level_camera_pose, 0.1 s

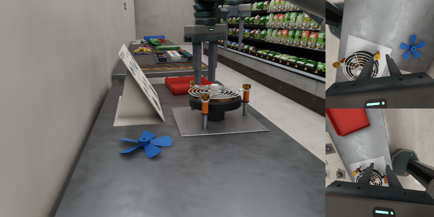R 286 119 1124, 1 100 0, 96 -1 -29, 45. L 128 183 831, 0 100 -1, -85 0 -52, 45. Camera 1189, -1 32 95, 100 3 0
R572530531501600500596499471045 L532546458500600499415500448045

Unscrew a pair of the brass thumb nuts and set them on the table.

R564533528501600500556500417045 L533553462500600500411500454045
